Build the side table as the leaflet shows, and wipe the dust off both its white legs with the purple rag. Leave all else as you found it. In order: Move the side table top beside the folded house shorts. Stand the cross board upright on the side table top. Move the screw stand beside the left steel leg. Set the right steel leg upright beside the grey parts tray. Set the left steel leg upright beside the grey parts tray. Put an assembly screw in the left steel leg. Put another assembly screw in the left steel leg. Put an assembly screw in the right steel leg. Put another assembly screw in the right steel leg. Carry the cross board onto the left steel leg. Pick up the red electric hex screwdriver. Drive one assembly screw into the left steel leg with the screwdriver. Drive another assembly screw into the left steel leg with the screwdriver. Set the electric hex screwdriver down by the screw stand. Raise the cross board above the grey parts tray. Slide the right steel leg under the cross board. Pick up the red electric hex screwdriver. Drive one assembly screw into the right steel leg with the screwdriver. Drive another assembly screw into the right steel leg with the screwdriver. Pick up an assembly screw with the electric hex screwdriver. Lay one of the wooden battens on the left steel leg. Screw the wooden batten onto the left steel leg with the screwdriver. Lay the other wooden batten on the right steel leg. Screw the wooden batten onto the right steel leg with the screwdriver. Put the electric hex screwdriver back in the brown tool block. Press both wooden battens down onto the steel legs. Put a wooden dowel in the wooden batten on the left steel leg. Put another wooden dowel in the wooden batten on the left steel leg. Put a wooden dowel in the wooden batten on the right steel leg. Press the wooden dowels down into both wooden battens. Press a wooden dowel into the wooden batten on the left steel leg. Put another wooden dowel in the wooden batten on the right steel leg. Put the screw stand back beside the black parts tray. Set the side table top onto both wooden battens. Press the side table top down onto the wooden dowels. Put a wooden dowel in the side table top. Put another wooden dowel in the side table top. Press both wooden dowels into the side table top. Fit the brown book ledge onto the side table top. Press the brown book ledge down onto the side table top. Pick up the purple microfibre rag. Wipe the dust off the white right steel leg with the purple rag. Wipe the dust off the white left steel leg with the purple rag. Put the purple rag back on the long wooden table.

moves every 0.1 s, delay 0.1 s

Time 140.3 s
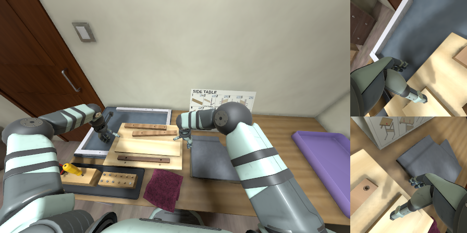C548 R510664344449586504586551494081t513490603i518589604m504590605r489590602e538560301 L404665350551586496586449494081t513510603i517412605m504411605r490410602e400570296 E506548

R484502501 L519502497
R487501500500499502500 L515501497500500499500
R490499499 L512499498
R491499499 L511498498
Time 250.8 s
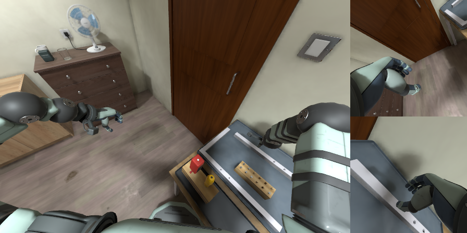C548 R627660344505600504579494561041t512512604i518566605m504566605r490566602e584555296 L435603330500600500457500410040t513487604i517434605m503434605r490433603e380554257 E506548

R470504541497501504500
R473506537
R480505526500500501500
R489503513500500501500
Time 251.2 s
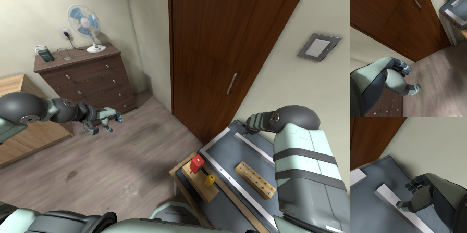C548 R615662361500600500580500560041t512512604i518566605m504566605r490566602e576563301 L435603330500600500457500410040t513487604i517434605m503434605r490433603e380554257 E506548

R496501504
R499500501
hold
hold
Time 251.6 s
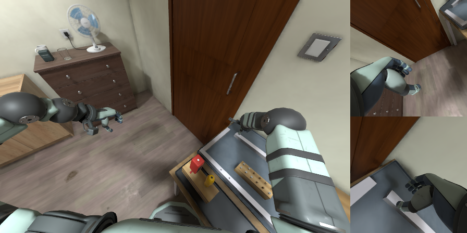C548 R613663363500600500580500560041t512512604i518566605m504566605r490566602e575565301 L435603330500600500457500410040t513487604i517434605m503434605r490433603e380554257 E506548

hold
hold
R501500498
R502500498
hold
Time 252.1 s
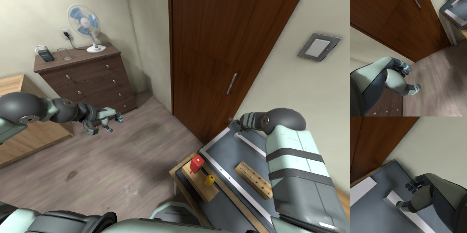C548 R613663363500600500580500560041t512512604i518566605m504566605r490566602e575565301 L435603330500600500457500410040t513487604i517434605m503434605r490433603e380554257 E506548

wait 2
Ri499501500
Rt500496501i499506501m500493497r500497499
Rt500488501i497514501m500478485r500482491
Rt500482500i496519499m501475472r501470475
Rt500482499i496516498m502480463r502473461
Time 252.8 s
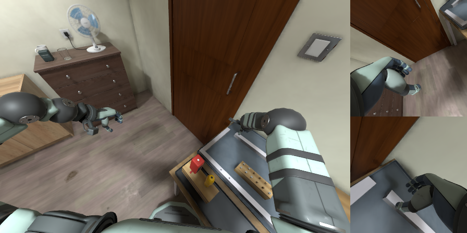C548 R613663363500600500580500560044t512508605i517572606m503556601r490560600e575565301 L435603330500600500457500410040t513487604i517434605m503434605r490433603e380554257 E506548

Ri498510498m501491476r502487464
Rm501498487r501497481
Rm500500495r500500492
Rr500500497
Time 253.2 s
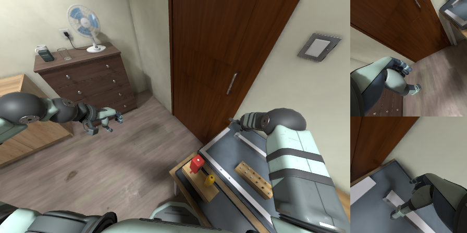C548 R613663363500600500580500560060t512491603i513589604m505537565r492533558e575565301 L435603330500600500457500410040t513487604i517434605m503434605r490433603e380554257 E506548

Rt500504501i500497501
Rt500507501i499494502
Rt500510501i499491501
Rt500511501i500490501
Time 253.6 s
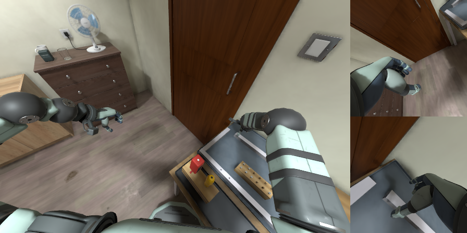C548 R613663363500600500580500560053t512496604i512585605m505537563r492534556e575565301 L435603330500600500457500410040t513487604i517434605m503434605r490433603e380554257 E506548

Rt500511500i500490500
Rt500511500i500490500
Rt500510500i500490500
Rt500504500i500491500
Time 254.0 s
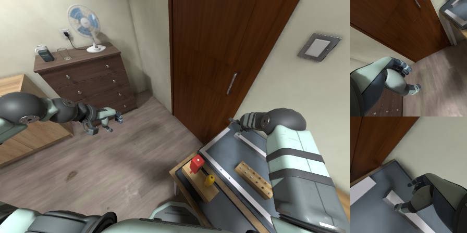C548 R613663363500600500580500560032t512509605i512571606m505537563r492534556e575565301 L435603330500600500457500410040t513487604i517434605m503434605r490433603e380554257 E506548

Rt500502500i500496500
Rt500502500i500498500
Rt501505499i501493499m500500499
Rt500499500i500499500
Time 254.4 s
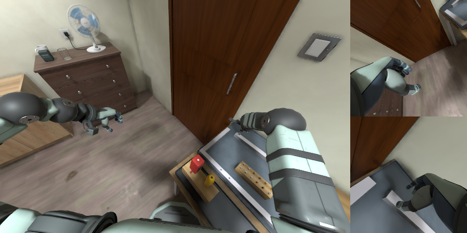C548 R613663363500600500580500560024t512514605i513564605m505537562r492534556e575565301 L435603330500600500457500410040t513487604i517434605m503434605r490433603e380554257 E506548

Rt501500500
Rt500499500
Rm500500501
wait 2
R500502498
R499505498
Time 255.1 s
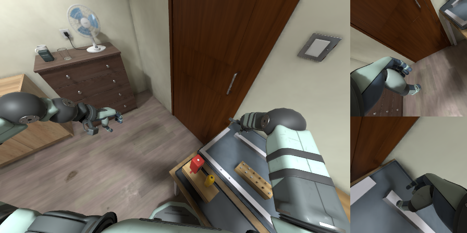C548 R613664363500600500580500560024t513514604i513565606m505537563r492534556e575565301 L435603330500600500457500410040t513487604i517434605m503434605r490433603e380554257 E506548

R498511497
R498516496
R498518496
R499517498
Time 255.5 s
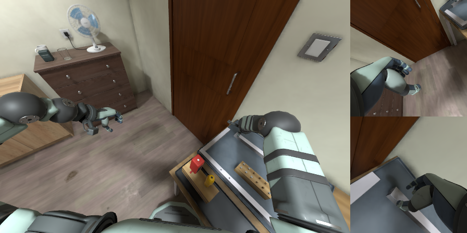C548 R612670362500600500580500560024t513514604i513565606m505537563r492534556e575570302 L435603330500600500457500410040t513487604i517434605m503434605r490433603e380554257 E506548

R500515498500499500500
R500513498
R501508499
R500504499
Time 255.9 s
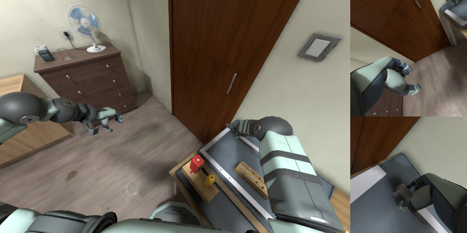C548 R612676362500600499580500560024t513514604i513565606m505537563r492534556e575575302 L435603330500600500457500410040t513487604i517434605m503434605r490433603e380554257 E506548

R500501499
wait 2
Rt500503500i500496500
Rt500505500i500494500
Ri500494500
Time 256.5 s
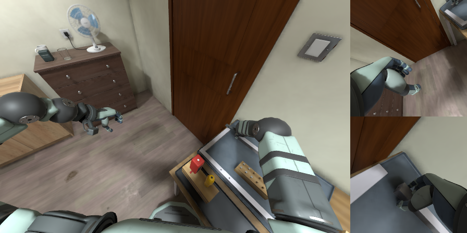C548 R612676362500600500580500560022t513515604i513563606m505537563r492534556e575576302 L435603330500600500457500410040t513487604i517434605m503434605r490433603e380554257 E506548

Rt500504500i500494500
Rt500504500i500494500
Rt500504500i500493500
Rt500504500i500498499
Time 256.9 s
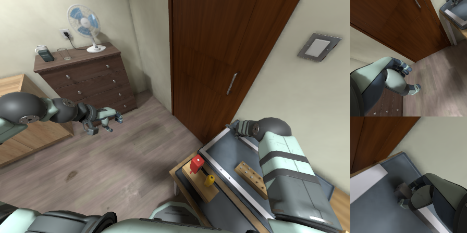C548 R612676362500600500580500560014t513520605i513557606m505537563r492534556e575576302 L435603330500600500457500410040t513487604i517434605m503434605r490433603e380554257 E506548

Rt500509498i501488497m500500499
Rt503528489i506470486m500500497r500500498
Rt506543476i510458472
Rt507546470i511456466m500500497r500500497
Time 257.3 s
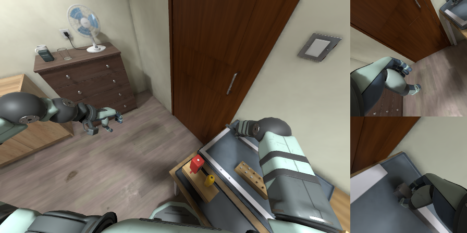C548 R612676362500600500580500560011t513522604i512555606m505537561r492534555e575576302 L435603330500600500457500410040t513487604i517434605m503434605r490433603e380554257 E506548

Rt507546470i511455466m500500497
Ri512454465r500500498
Rt506542473i512451464m500500497r500500498
Rt506540474i512450463r500500498
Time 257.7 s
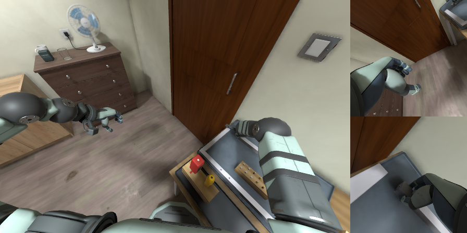C548 R612676362500600500580500561008t513527603i512559605m505537558r492534552e575576302 L435603330500600500457500410040t513487604i517434605m503434605r490433603e380554257 E506548

hold
Rm500500498r500500498
hold
hold
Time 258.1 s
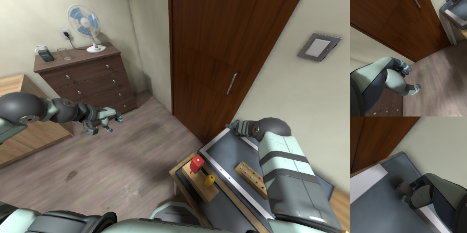C548 R612676362500600500580500560008t513527603i512559605m505537555r492534549e575576302 L435603329500600500457500410040t513487604i517434605m503434605r490433603e380554257 E506548

R500498499m500501498r500501499
hold
hold
Rr500501499
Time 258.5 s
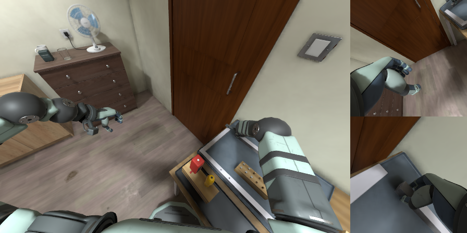C548 R612676362500600500580500560008t513527603i512559605m505538553r492534548e575576302 L435603330500600500457500410040t513487604i517434605m503434605r490433603e380554257 E506548

hold
hold
hold
R500495499
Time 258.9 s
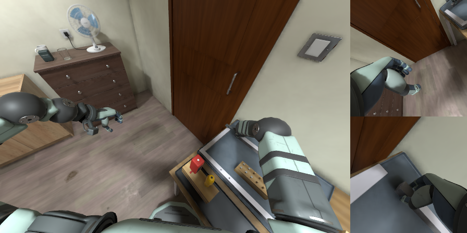C548 R612676362500600500580500560008t513527603i512559605m505538553r492535547e575576302 L435603330500600500457500410040t513487604i517434605m503434605r490433603e380554257 E506548

R500490498
R501480497499500499500
R502470496497500498500
R503463496497500498500
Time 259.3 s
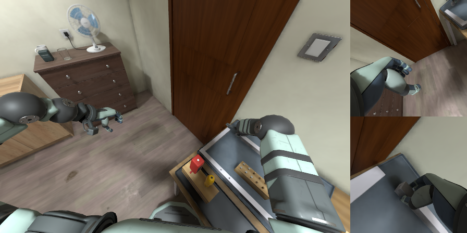C548 R612672362501600499580500561008t513527603i512559605m505538553r492535547e574571302 L435603329500600500457500410040t513487604i517434605m503434605r490433603e380554257 E506548

R503460495497500498500
R504459494496500498500
R504459494496500498500e491472495
R505460492496500498500e492472493
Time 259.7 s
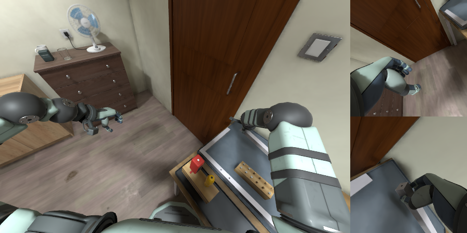C548 R613655360504600495580500561008t513527603i512559605m505538553r492535547e573557300 L435603329500600500457500410040t513487604i517434605m503434605r490433603e380554257 E506548

R507461490497500497500
R508461489497500497500
R509462488496501498500
R509462487496501498500
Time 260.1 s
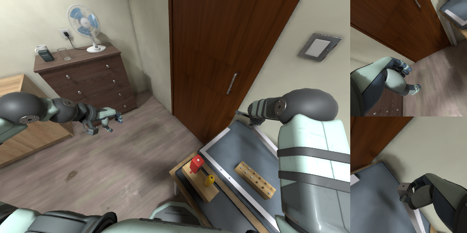C548 R617637355509599490580499561008t513527603i512559605m505538553r492535547e571542294 L435603330500600500457500410040t513487604i517434605m503434605r490433603e380554257 E506548

R510462486496500497500
R510463486496500497500
R511464485496500498500
R512466482496500498500
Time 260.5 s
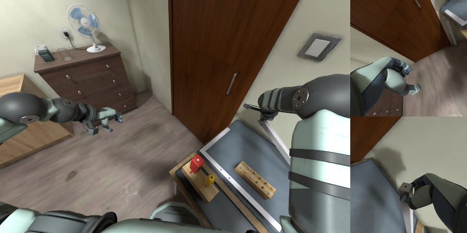C548 R621621350512598484580500560008t513527603i512559605m505538553r492535547e569531288 L435603330500600500457500410040t513487604i517434605m503434605r490433603e380554257 E506548

R514467480497500497500
R515468480497500497500
R515468479496500498500
R516469478496500498500
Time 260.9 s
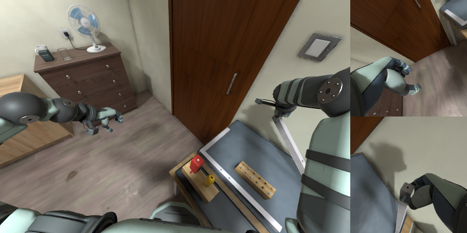C548 R627607342516597480580500561008t513527603i512559605m505538553r492535547e569523281 L435603330500600500457500410040t513487604i517434605m503434605r490433603e380554257 E506548

R516470478496500497500
R517472477496501497500
R518474475496501497500
R519475474496500497500
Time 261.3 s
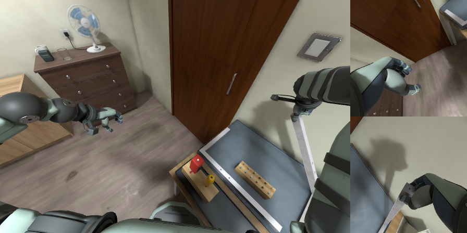C548 R634594332519595475580500560008t514527603i513559605m505538553r492535547e568517274 L435603330500600500457500410040t513487604i517434605m503434605r490433603e380554257 E506548

R520475473496500497500
R520476473496500497500
R520477473495500497500
R520480472495500497500
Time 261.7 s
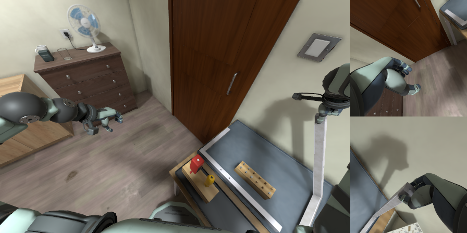C548 R643584321523593471580500560009t516527603i513558605m506538553r492535547e569513267 L435603330500600500457500410040t513487604i517434605m503434605r490433603e380554257 E506548

R521482471496500497500
R522484469495500497500
R522486468495501497500
R522487469496501497500t502539475r500501499
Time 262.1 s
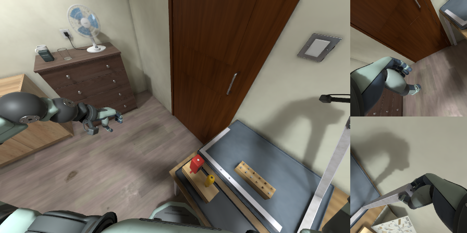C548 R651577310526590466579500561009t516527603i513558605m505538553r492535547e570511263 L435603330500600500457500410040t513487604i517434605m503434605r490433603e380554257 E506548

R523487469496500497500
R522489471497500497500
R520491473497500497500
R518493475497500498500
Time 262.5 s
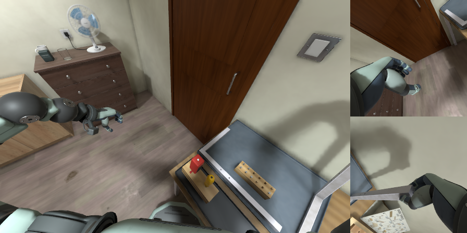C548 R661572297529587461580500560008t514527603i512559605m505538553r492536547e572510259 L435603330500600500457500410040t513487604i517434605m503434605r490433603e380554258 E506548

R517496477497500498500
R516497478498500498500e504501498
R516498478498500498500e502502502
R516499478497500498500e502502505
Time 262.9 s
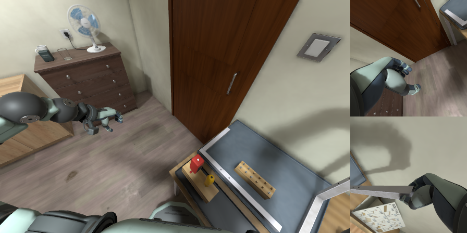C547 R670570286532585458580500560008t513528603i512559605m505538553r492536547e575510256 L435603330500600500457500410040t513487604i517434605m503434605r490433603e380554258 E506548

R516500478497500498500e503502505
R515500479498500498500e505503502
R513500481498500499500e505503502
R510501487e503503505
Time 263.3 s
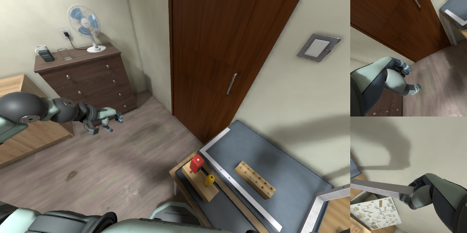C547 R676569277534583455580500560008t513527603i513559605m505538553r492536547e577510257 L435603330500600500457500410040t513487604i517434605m503434605r490433603e380554258 E506548

R506501493499500499500e501502506
R502501497e500502504
Re500501503
hold
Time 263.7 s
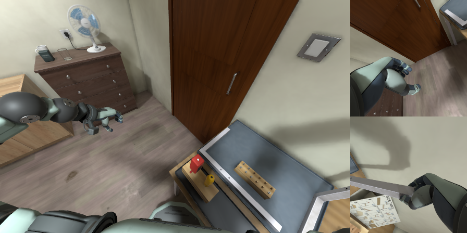C547 R678569274535582455580499560008t513527603i513559605m505538553r492536547e577511258 L435603330500600500457500410040t513487604i517434605m503434605r490433603e380554258 E506548

hold
hold
hold
Ri511449462
